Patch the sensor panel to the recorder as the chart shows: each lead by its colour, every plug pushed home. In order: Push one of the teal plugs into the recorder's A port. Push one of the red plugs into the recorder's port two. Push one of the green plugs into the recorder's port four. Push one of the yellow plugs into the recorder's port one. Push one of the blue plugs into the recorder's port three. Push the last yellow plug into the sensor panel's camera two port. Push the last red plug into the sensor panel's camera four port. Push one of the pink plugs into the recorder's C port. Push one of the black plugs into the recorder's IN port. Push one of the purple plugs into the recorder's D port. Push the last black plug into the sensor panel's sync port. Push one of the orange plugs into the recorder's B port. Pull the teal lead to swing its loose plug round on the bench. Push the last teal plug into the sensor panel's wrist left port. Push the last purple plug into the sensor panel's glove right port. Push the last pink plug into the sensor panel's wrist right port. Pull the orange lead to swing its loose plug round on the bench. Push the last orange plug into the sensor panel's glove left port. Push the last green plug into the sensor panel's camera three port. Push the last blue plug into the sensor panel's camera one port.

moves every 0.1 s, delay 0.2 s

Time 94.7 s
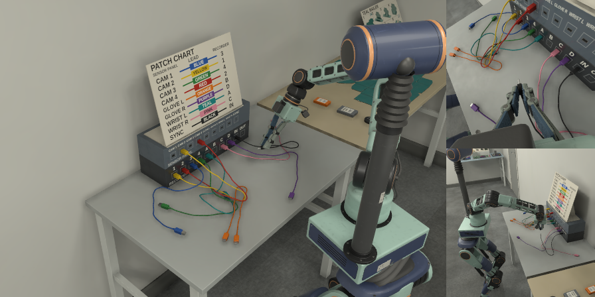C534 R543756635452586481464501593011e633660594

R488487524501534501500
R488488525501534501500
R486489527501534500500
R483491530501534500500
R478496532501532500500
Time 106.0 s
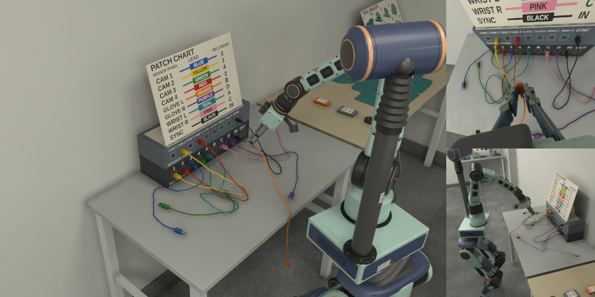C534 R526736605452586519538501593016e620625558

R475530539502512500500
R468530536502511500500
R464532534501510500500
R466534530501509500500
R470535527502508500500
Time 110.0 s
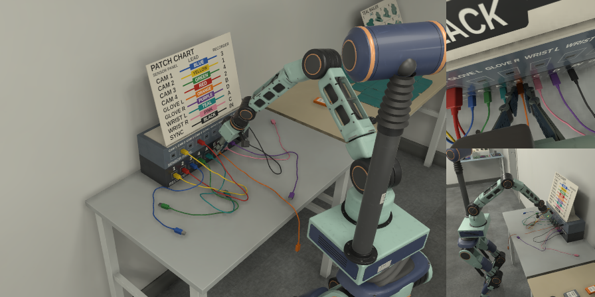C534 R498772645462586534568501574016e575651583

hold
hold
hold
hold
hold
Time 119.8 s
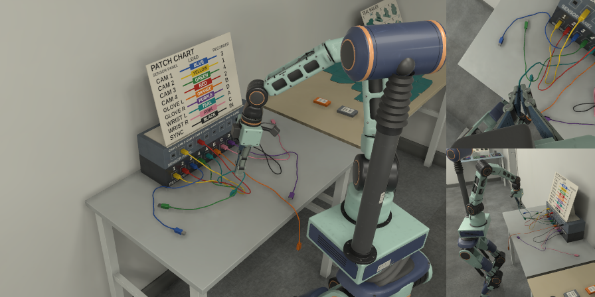C534 R513735564483598497483500599002e601623557

R476500513
R479501512
R487501507
hold
hold
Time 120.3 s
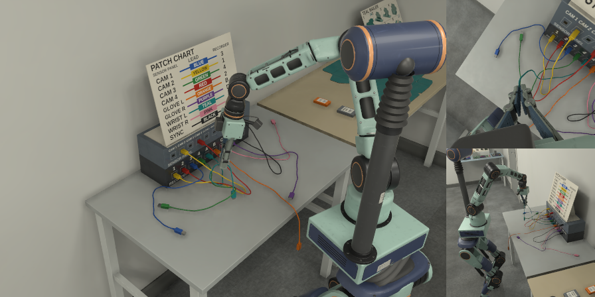C534 R501734571483599496483501599002e592629566

hold
hold
R500500500
hold
hold
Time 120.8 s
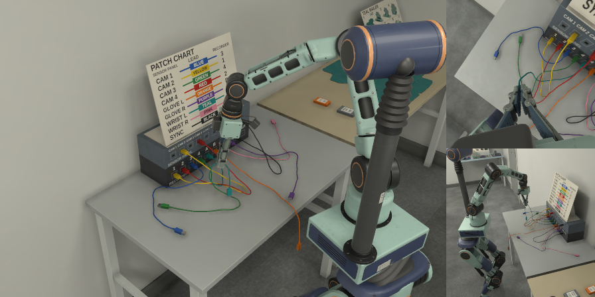C534 R500734571483598497483500599002e592630566

hold
hold
hold
hold
hold
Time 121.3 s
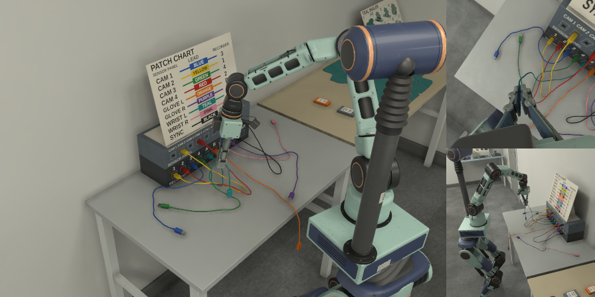C534 R500735571483598497483501599002e592630566

hold
hold
hold
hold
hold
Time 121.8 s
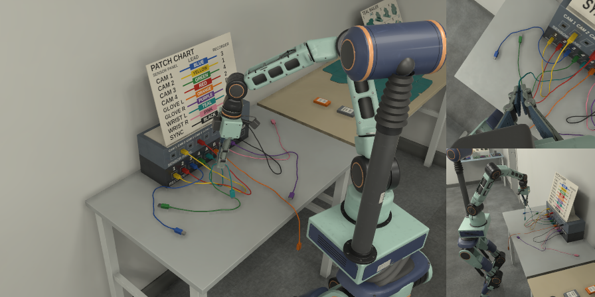C534 R500735571483598497483501599002e592630566

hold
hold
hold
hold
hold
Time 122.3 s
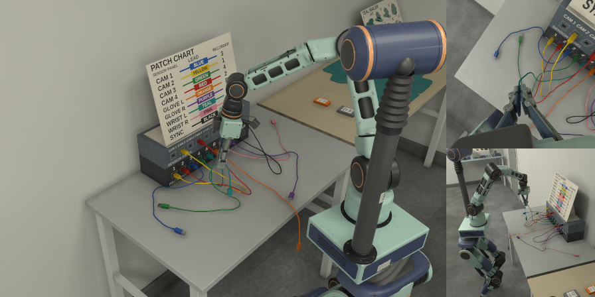C534 R500735571483598497483501599002e592630566

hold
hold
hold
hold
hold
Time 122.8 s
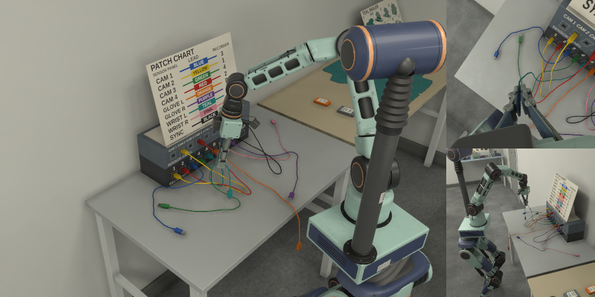C534 R500735571483598497483501599002e592630566

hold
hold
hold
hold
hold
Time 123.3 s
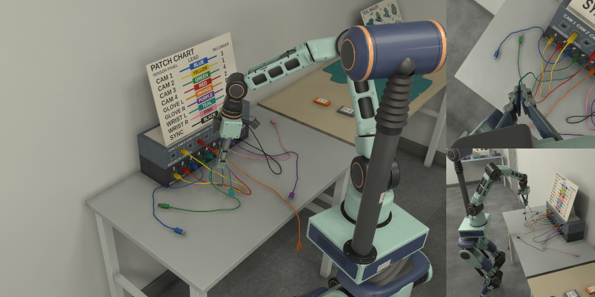C534 R500735571483598497483501599002e592630566

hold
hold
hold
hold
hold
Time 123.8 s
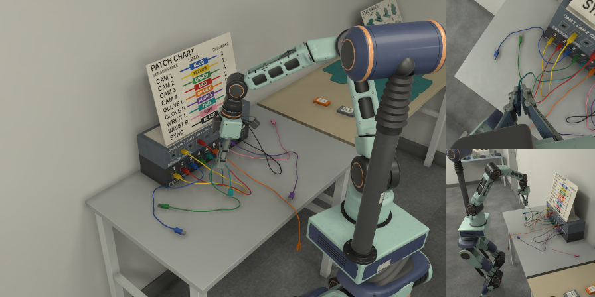C534 R500735571483598497483501599002e592630566

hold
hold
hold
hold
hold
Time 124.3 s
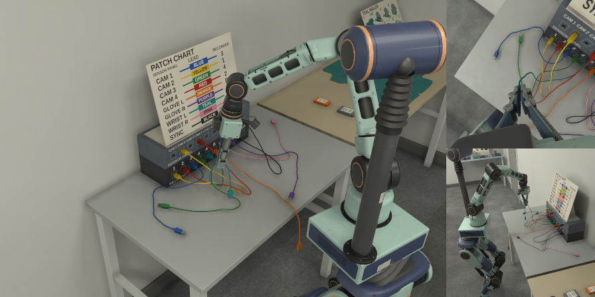C534 R500735571483598497483501599002e592630566

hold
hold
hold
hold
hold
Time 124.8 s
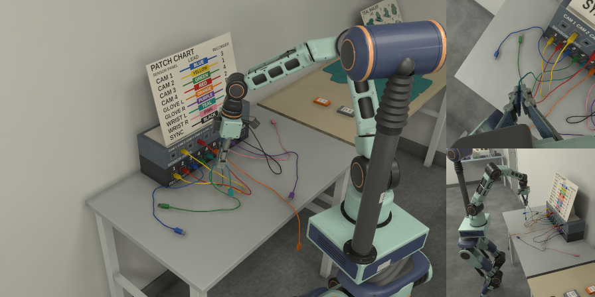C534 R500735571483598497483501599002e592630566

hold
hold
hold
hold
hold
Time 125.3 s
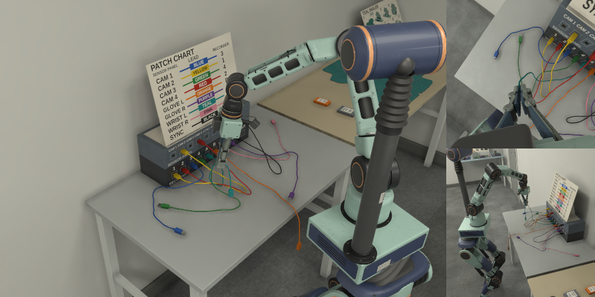C534 R500735571483598497483501599002e592630566

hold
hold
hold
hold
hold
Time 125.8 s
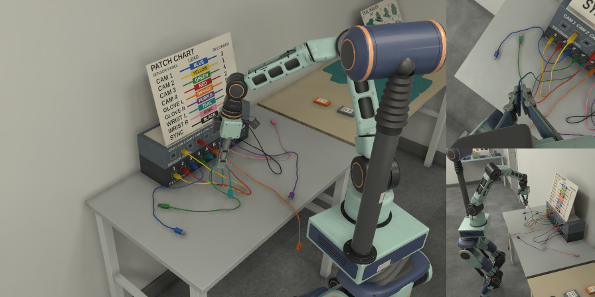C534 R500735571483598497483501599002e592630566

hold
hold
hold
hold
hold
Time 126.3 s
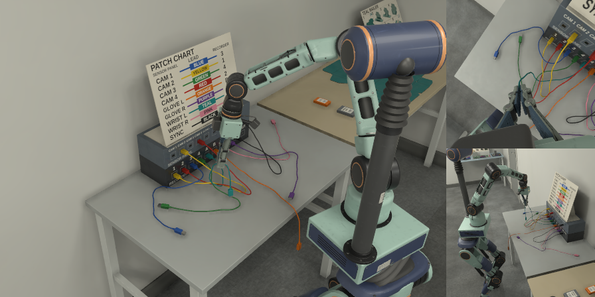C534 R500735571483598497483501599002e592630566

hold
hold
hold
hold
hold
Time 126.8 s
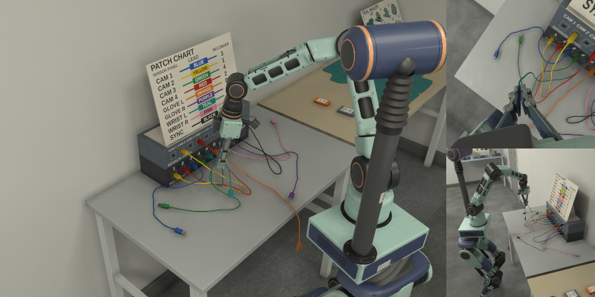C534 R500735571483598497483501599002e592630566

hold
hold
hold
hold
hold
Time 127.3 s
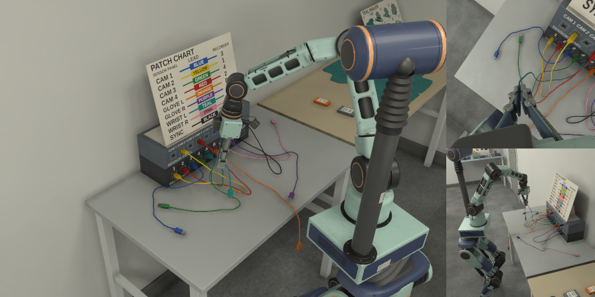C534 R500735571483598497483501599002e592630566

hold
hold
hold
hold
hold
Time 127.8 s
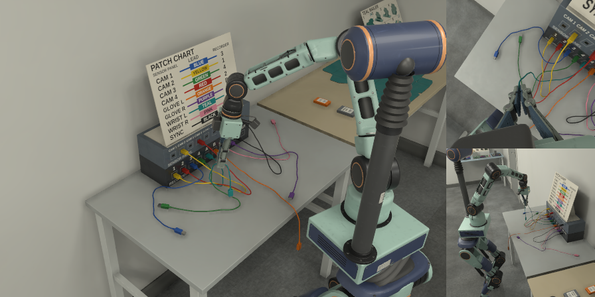C534 R500735571483598497483501599002e592630566

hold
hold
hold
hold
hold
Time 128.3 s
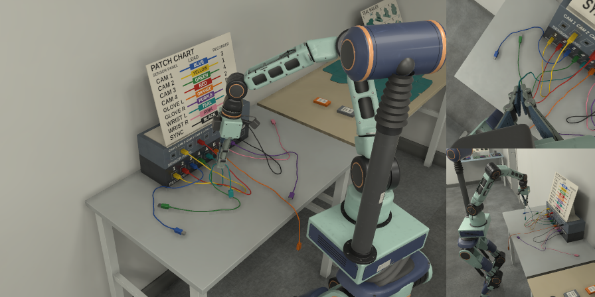C534 R500735571483598497483501599002e592630566

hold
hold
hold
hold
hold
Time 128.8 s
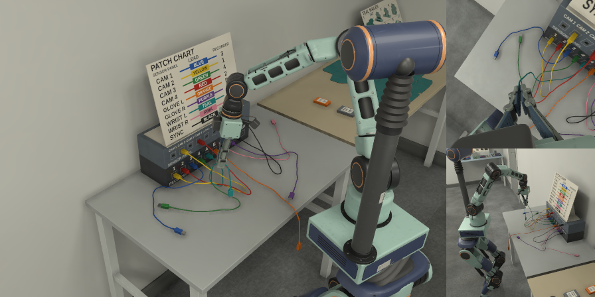C534 R500735571483598497483501599002e592630566

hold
R502500500500502500500
R513500501500512500500
R526500503500523500500
R532500503500530500500
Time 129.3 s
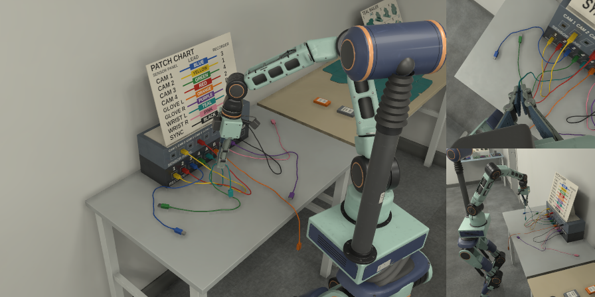C534 R500735571483598497484501599002e592630566

R533502503500533499500e513482463
R535504503500538499500e510484460
R537505502500541499500
R533506501500540499500
R527507500500538499500
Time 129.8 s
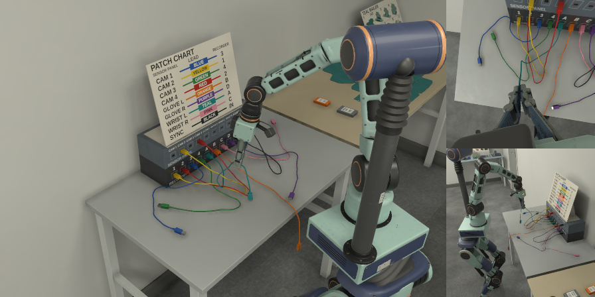C534 R516736573484598507540500592002e599620547

R517509499500532499500
R509511498500525500500
R504513498500519500500
R501513498500513500500
R494512496501507499500
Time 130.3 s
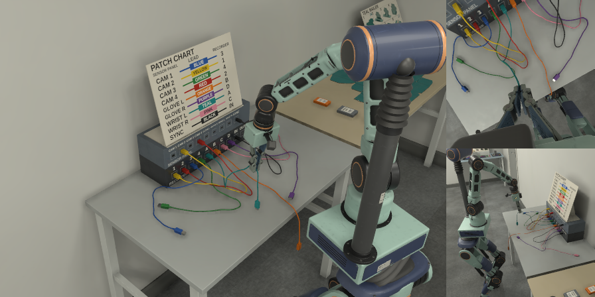C534 R528740573492599515587500550002e599617536

R486511493501502498500
R478510490501500497500
R474511487502499496500
R473512485503498494500
R473513484504495492500e461519520
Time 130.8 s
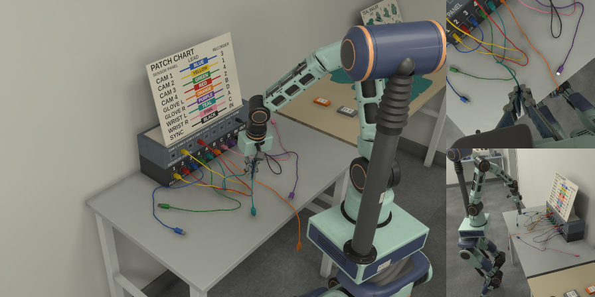C534 R525746570496599517592498539002e591620545

R474514484506492489500e456523516
R474516483507490488500
R474518483508489487500
R475521484509487487500
R478523485510486487500
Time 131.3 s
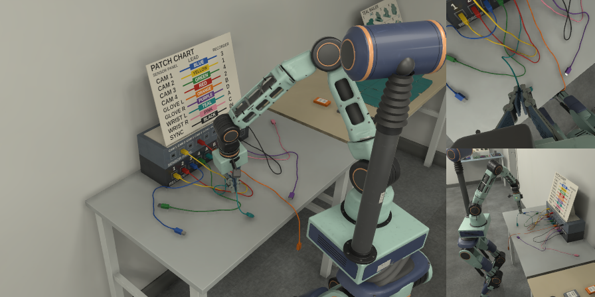C534 R511753562509597524587480546002e569632554

R480524486510485488500
R483524489509486491500
R486523492507487494500
R489523493506488495500
R492522495505489496525e482521491
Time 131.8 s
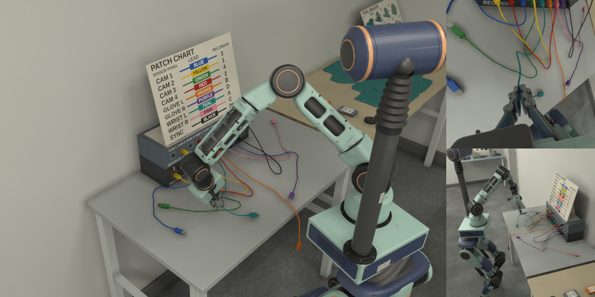C534 R497766554524586546563450560002e543650548

R495514497503493498500
hold
R500499500
hold
hold
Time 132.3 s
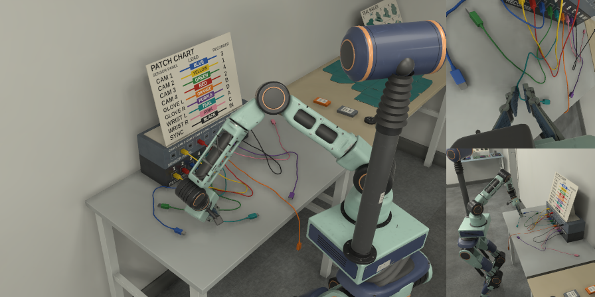C534 R494775552522580555550442564015e535659544

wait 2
R500499499
R499495496
R497488492499500501500
R494478486496503506500
R493470482491507511500
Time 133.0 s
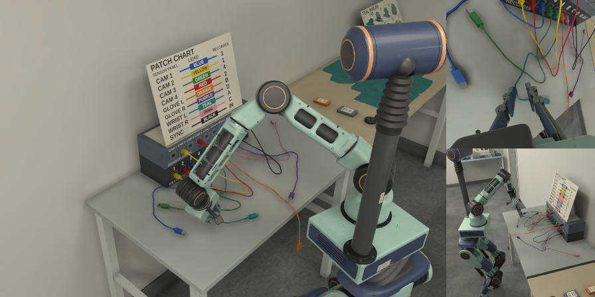C534 R494774551521581555551443564028e535658543

R494464484485512517500
R496461487480516522500
R502465492480516525500e562454517
R507472495483515525500e563458508
R507485498490509516500e540475501
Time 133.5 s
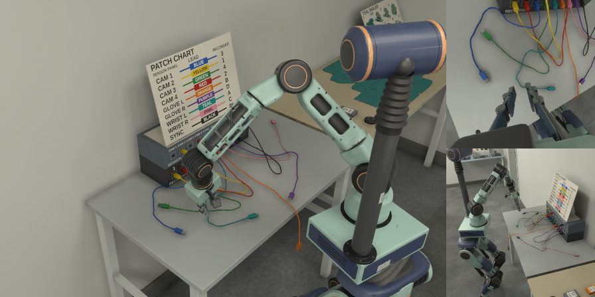C534 R490758543507593535572471563028e551641547

hold
R499501500499501500500
hold
R502501501500502500500
R508505505501509501500
